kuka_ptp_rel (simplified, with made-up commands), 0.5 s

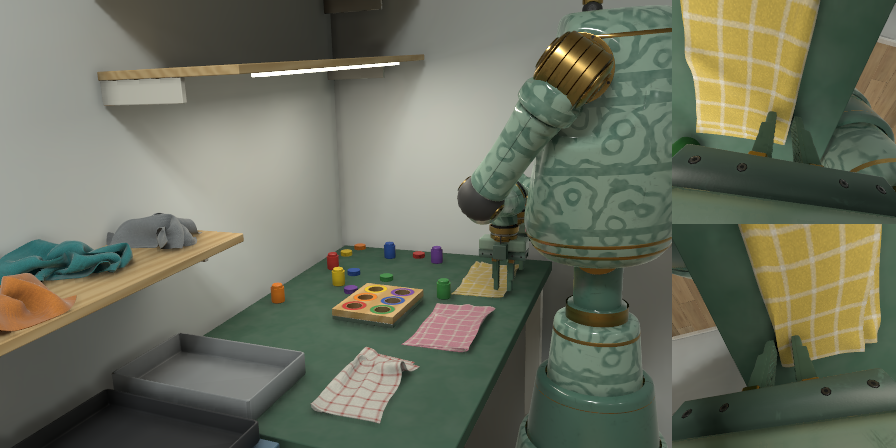R joints -19 -1 13 115 146 114 40, 229 -305 19, 0 1 -100, 100 -1 0, 21. L joints 39 -12 -97 72 67 -97 30, 226 -130 20, 1 0 -100, -100 1 -1, 21. Torso joints 460. Base. Camera -101 1443 579, 43 -87 -24, -90 -43 -5

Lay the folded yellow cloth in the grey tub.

R: PTP_REL {A1 -0.55, A2 -0.15, A3 0.06, A4 0.58, A5 0.02, A6 0.03, A7 -0.07}
R: GRIP(30.0)
L: PTP_REL {A1 -0.20, A2 0.17, A3 -0.20, A4 0.77, A5 -0.11, A6 -0.42, A7 0.75}
L: GRIP(30.0)
